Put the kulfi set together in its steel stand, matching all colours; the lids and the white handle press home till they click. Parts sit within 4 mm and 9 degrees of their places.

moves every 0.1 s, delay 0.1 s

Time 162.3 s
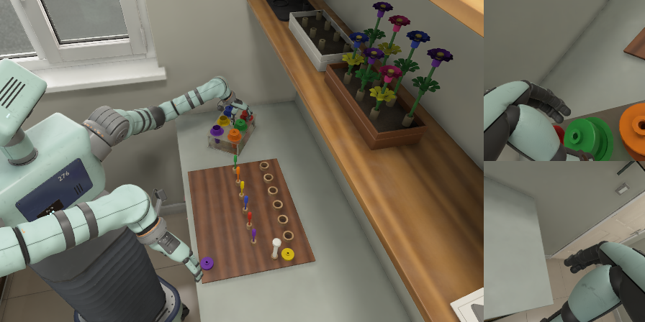C547 R469681340500600500582500443081t513490603i518589604m503590605e390619310 L507740538499600500401499486051t513494605i518431605m503430605e419711508

L511484462500513500500e509501497
L514490455499515500500t500499500
L515493451499516500500
L515493451499517499500
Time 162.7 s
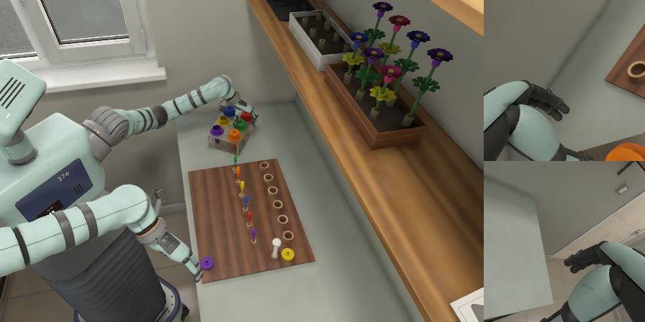C547 R469681340500600500582500443081t513490603i518589604m503590605e390619310 L512733523499600500400499504054t513495605i518428605m503427605e423710507

L515494452499517499500
L515494452499517500500
L515495451499517500500e522501489
L515495451499517499500e523502487
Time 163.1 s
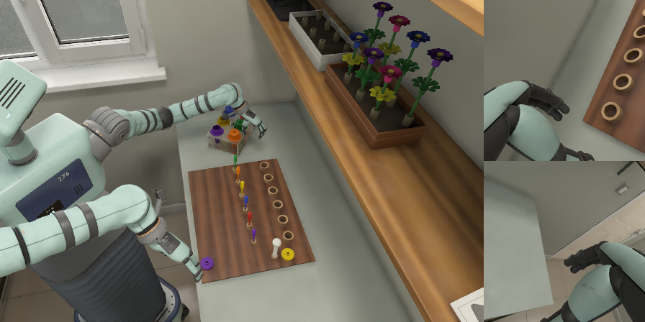C547 R469681340500600500582500443081t513490603i518589604m503590605e390619310 L519731501499600501404499529054t513494605i518428605m503427605e429710505

L516495451500516499500e524500486
L515496451500516500500e525499485
L515497452499517500500
L515497452499517499500
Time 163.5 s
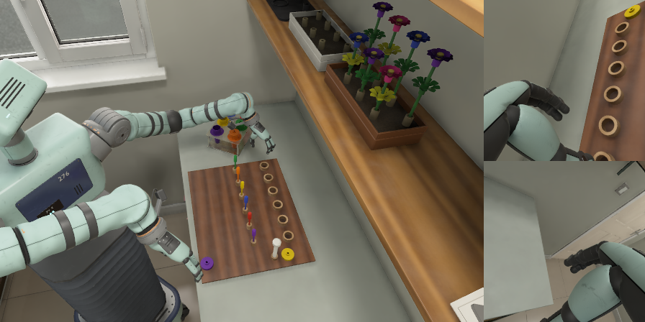C547 R469681340500600500582500443081t513490603i518589604m503590605e390619310 L526730480499600501415499552054t513494605i518428605m503427605e440710499

L515497452499516499500
L515497452499516500500
L515498452499517500500e529498470
L514500453499516499500e527500467
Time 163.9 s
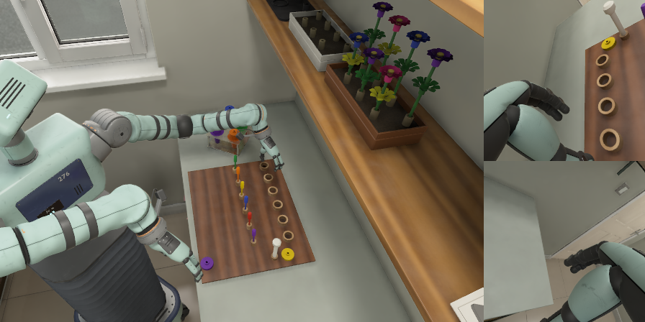C547 R469681340500600500582500443081t513490603i518589604m503590605e390619310 L533730458499600501430499572054t513494605i518428605m503427605e452708490

L512506460500513499500
L508510470500510499500
L503500483499506499500
L500488494
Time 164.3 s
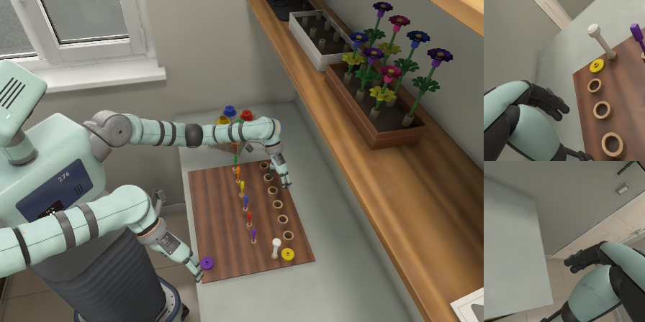C547 R469681340500600500582500443081t513490603i518589604m503590605e390619310 L539733441500600500447499585054t513494605i518428605m503427605e461709477

L499488500500500500500
hold
L498498500
hold
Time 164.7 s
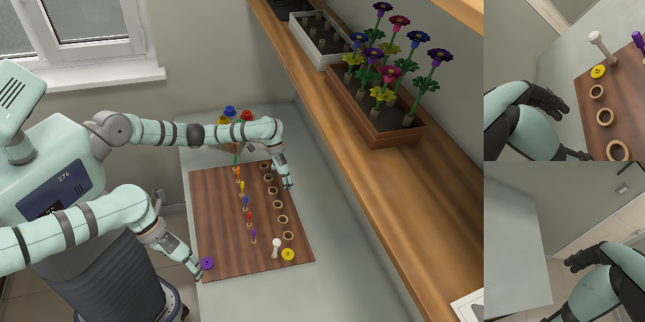C547 R469681340500600500582500443081t513490603i518589604m503590605e390619310 L539730440500600500448500586054t513494605i518428605m503427605e462707477

B500500499
B500500490
B500500474
B500500457
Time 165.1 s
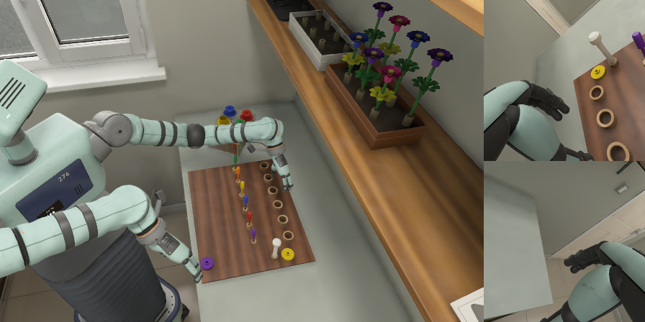C547 R468681339500600500582500442081t513490603i518589604m503590605e388619310 L540730437500600500449500586054t513494605i518428605m503427605e463707476

B500500445
B500500441
B500500443
B500500453
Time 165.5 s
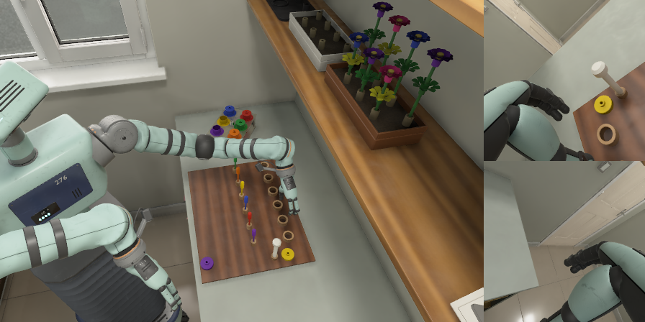C547 R457681323500600500572500430081t513490603i518589604m503590605e374619307 L543730410500600500463500593054t513494605i518428605m503427605e473707460

B500500468
B500500486
hold
hold
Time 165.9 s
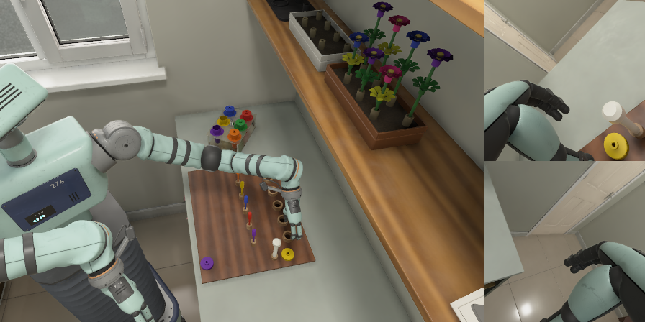C547 R449681314500600500564500423081t513490603i518589604m503590605e365619307 L543730392500600500473500596054t513494605i518428605m503427605e479707448

hold
hold
hold
L499508498500501500500t500506500i500494500m500494500
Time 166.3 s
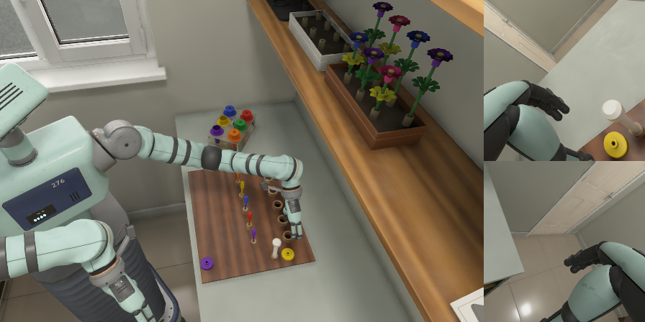C547 R449681315500600500564500424081t513490603i518589604m503590605e365619307 L544730392500600500473500596054t513494605i518428605m503427605e479707449

L500519496500502500500t500511500i500488500m500489500
L500529495500504500500t500511500i500489500m500489500
L500536494500504500500
L501539493500504499500
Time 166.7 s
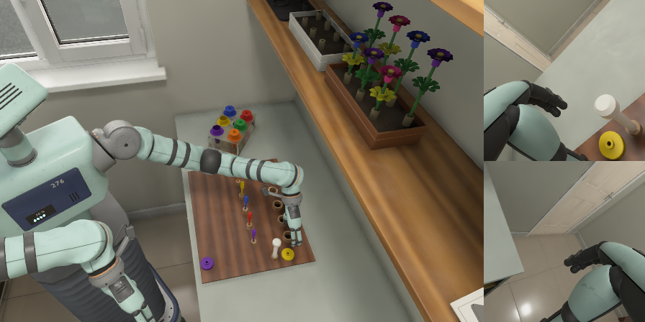C547 R449681314500600500564500424081t513490603i518589604m503590605e365619307 L544738391499600500476500597073t513504605i518417605m503418606e478710446

L500538493500504499500
L499530496
L499520498
L499509499
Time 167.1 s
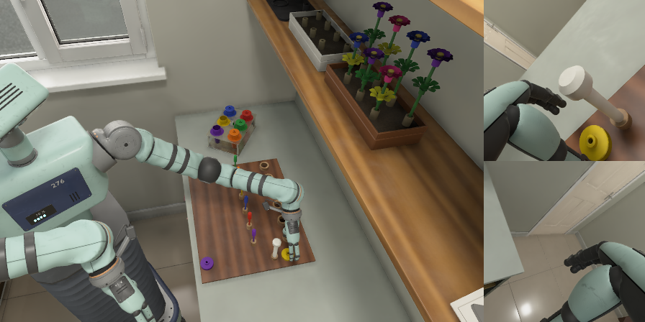C547 R449681314500600500564500424081t513490603i518589604m503590605e365619307 L545755388499600500481500598078t513506605i518416605m503415606e476713440

hold
L498498501
hold
L498499500t500498500i500503500m500502500
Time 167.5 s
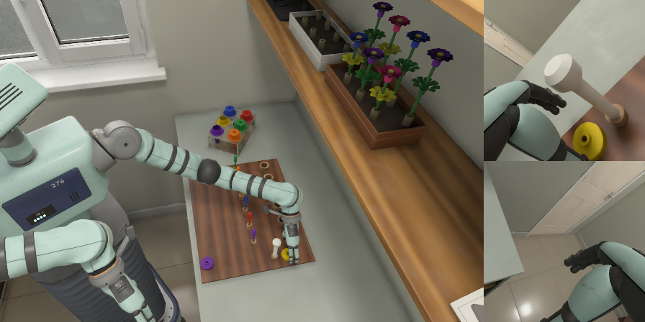C547 R449681314500600500564500424081t513490603i518589604m503590605e365619307 L545758388500600500481500598078t513506605i518416605m503415606e476714439

L498509500500501500500t500492500i500509500m500508500
L498518501t500489500i500512500m500511500
L498517501t500490500i500511500m500511500
L499511501t500491500i500511500m500512500
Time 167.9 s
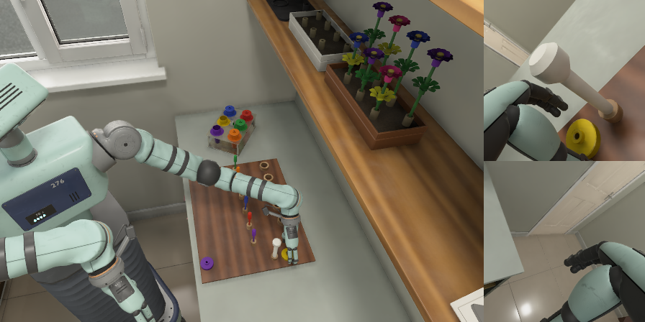C547 R449681314500600500564500424081t513490603i518589604m503590605e365619307 L545763388500600500482500598063t513499605i518424605m503422606e476714438

L499504501t500490500i500512500m500512500
Lt500490500i500510500m500512500
L498498500t500491500i500505500m500506500
Lt500500499i500502499m500500499
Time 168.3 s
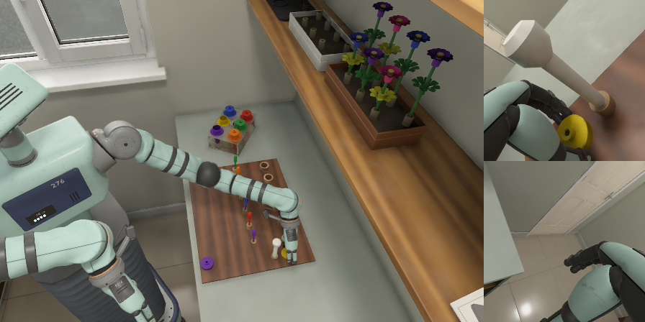C547 R449681314500600500564500424081t513490603i518589604m503590605e365619307 L545766388500600500482500598041t513489605i518436606m503436606e475715437

Lt500494499i500505499m500501499
L498496500t500489498i500508498m500504498
L498484501t501486498i500509499
L499471503500499500500t501485498i499510498m500506499
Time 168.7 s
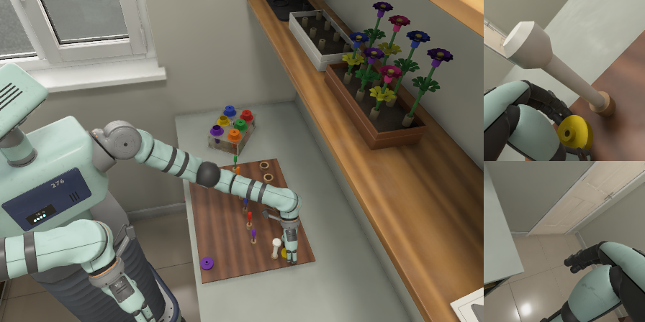C547 R449681314500600500564500424081t513490603i518589604m503590605e365619307 L545766388500600500482500598040t513489605i518438605m503436605e475715437

L499460511500496500500
L498454519500494500500i499510498
L498456529500492500500
L498461537500490500500e496494530
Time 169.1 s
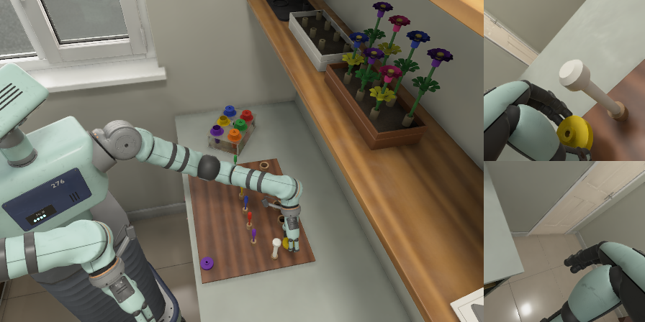C547 R449681314500600500565500424081t513490603i518589604m503590605e365619307 L545751393500600500476500597038t513489604i518438605m503437605e476713445

L497467542499487500500
L496473545500486500500
L495477548500485500500
L494481550500485501500
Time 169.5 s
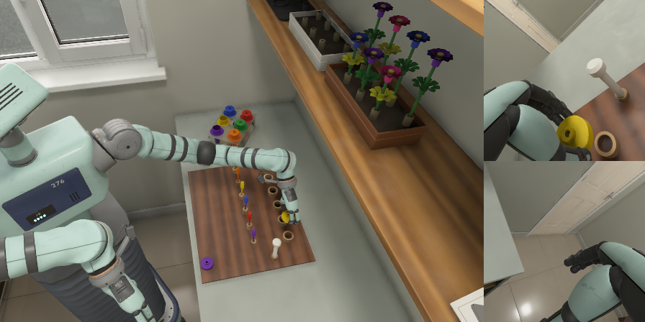C547 R449681314500600500565500424081t513490603i518589604m503590605e365619306 L544737411500600500459500591038t513489604i518438605m503437605e472711461

L492484551500485501500
L491486551500484500500e480497529
L490487551500484500500e479499526
L489488551501484500500e478497525
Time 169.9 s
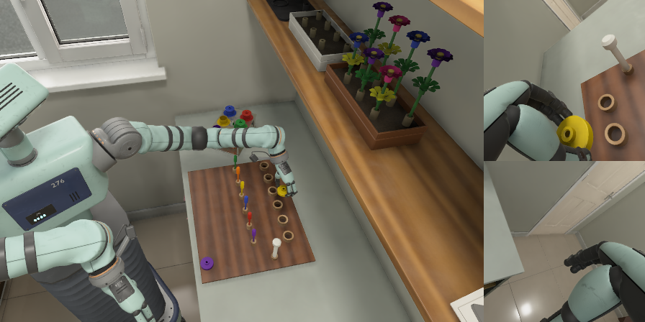C547 R449681314500600500565500424081t513490603i518589604m503590605e365619306 L542730433500600499438501579038t513489604i518438605m503437605e464708476

L487490550501483500500e477497524
L486490551500483500500e476497522
L484492551500483500500e476498520
L483492550501484501500e476498518
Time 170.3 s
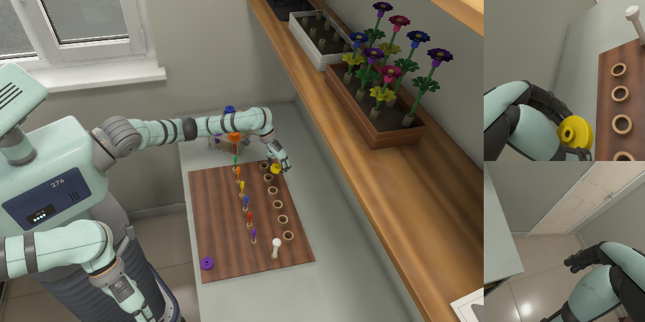C547 R449681314500600500564500424081t513490603i518589604m503590605e365619306 L537725456500600499421501561038t513489604i518438605m503437605e454707487

L482493550501484501500
L480495549500483500500
L478496549500483500500
L477496549501483500500e475501510
